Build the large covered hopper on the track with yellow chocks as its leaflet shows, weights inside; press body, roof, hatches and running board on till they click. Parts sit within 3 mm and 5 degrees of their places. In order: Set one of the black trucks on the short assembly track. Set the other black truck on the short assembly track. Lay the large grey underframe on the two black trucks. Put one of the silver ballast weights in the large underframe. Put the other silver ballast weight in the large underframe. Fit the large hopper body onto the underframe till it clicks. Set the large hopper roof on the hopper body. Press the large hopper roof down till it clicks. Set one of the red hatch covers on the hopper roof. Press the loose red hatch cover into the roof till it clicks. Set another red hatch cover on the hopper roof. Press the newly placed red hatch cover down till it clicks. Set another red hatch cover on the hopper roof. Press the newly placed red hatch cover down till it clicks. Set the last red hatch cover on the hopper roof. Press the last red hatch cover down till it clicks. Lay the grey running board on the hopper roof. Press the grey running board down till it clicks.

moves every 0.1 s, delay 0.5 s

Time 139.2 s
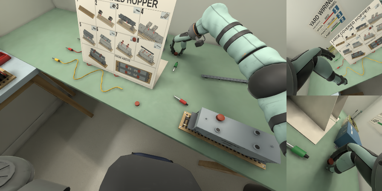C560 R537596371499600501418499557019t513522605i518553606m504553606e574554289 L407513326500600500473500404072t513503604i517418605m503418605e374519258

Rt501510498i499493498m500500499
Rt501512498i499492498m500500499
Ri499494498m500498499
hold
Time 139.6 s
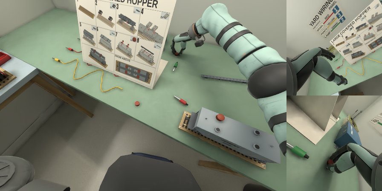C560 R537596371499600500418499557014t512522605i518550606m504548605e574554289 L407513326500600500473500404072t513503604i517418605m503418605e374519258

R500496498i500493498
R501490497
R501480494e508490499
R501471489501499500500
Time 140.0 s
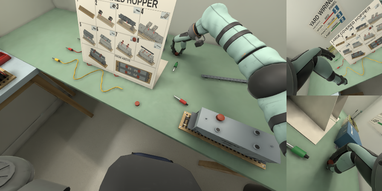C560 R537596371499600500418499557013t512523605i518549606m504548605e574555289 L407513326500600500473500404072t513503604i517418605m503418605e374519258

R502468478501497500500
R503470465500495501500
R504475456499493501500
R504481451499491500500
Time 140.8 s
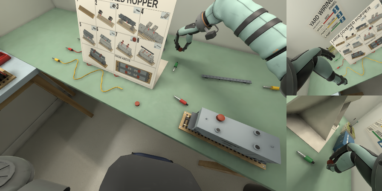C560 R538580357499600502414498551012t512524605i518549606m503548605e592550282 L407513326500600500473500404072t513503604i517418605m503418605e374519258

R503491448498488501500
R503491449498488501500
R503491451499488501500
R503493454499489501500
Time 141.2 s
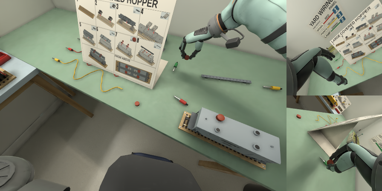C560 R539575335499600503407498537012t512524605i518549606m503548605e607549273 L407513326500600500473500404072t513503604i517418605m503418605e373519258

R502493459498491500500
R502492462498492500500
R502491466499493501500
R502490469499494501500
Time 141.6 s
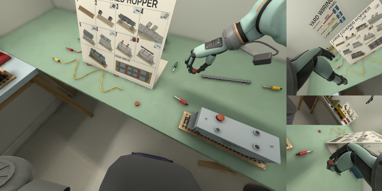C560 R540572314498600503402498520012t512524605i518549606m503548605e616547263 L407513326500600500473500404072t513503604i517418605m503418605e373519258

R502489470499494500500
R502487470499494500500
R502487471499495500500
R502489472499496500500
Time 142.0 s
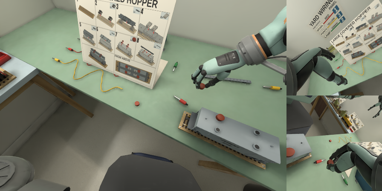C560 R541570299498600501400498510012t512524605i518549606m503548605e621545257 L407513326500600500473500404072t513503604i517418605m503418605e373519258

R501493477499496501500
R501498485499497501500
R501501492500498500500
R500501497
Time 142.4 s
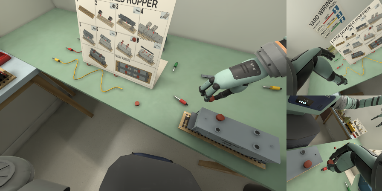C560 R542565284498600501400498501012t512524605i518549606m503548605e625540248 L407513326500600500473500404072t513503604i517418605m503418605e373519258

hold
hold
hold
hold
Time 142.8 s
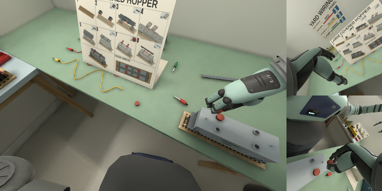C560 R543564277498600501400498496012t512524605i518549606m503548605e627539244 L407513326500600500473500404072t513503604i517418605m503418605e373519258

hold
R500499500
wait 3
B497498500
B488493500
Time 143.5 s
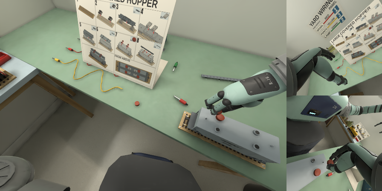C560 R542564277498600500400498496012t512524605i518549606m503548605e627539244 L407513326500600500473500404072t513503604i517418605m503418605e373519258

B476487500
B465481500
B457475500
B451472500
B448471500
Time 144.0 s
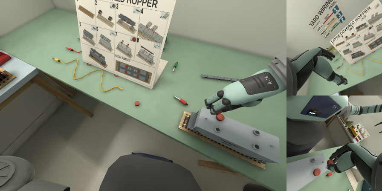C560 R542564277498600500400498496012t512524605i518549606m503548605e627539244 L407513326500600500473500404072t513503604i517418605m503418605e374519257

B450472499
B456475499
B463479500
B474485500
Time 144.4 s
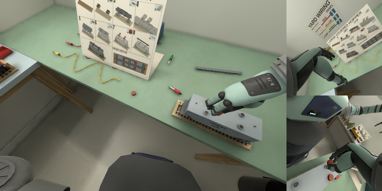C560 R543564277498600501400498496012t512524605i518549606m503548605e628538243 L407513325500600500473500404072t513503604i517418605m503418605e374519257

B486492500
Ri499492497
hold
hold
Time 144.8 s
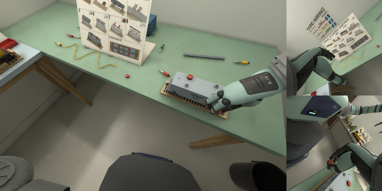C560 R542564278498600501400498496012t512524605i518549606m503548605e626539246 L407513326500600500473500404072t513503604i517418605m503418605e373520259

hold
hold
hold
hold
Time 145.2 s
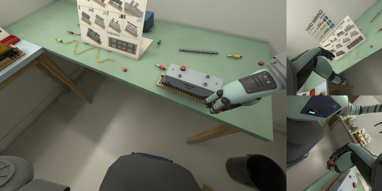C560 R542564278498600501400498496012t512524605i518549606m503548605e626540246 L407513327500600500473500404072t513503604i517418605m503418605e373520259

hold
hold
R501498499
R502494502500502500500
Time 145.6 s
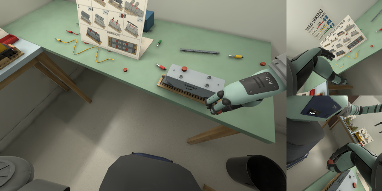C560 R542564277498600501400498496013t512523605i518549606m503548605e627539245 L407513326500600500473500404072t513503604i517418605m503418605e373519258

R503491507500504500500
R506493516500507500500
R508496525500509500500
R510500531500512500500
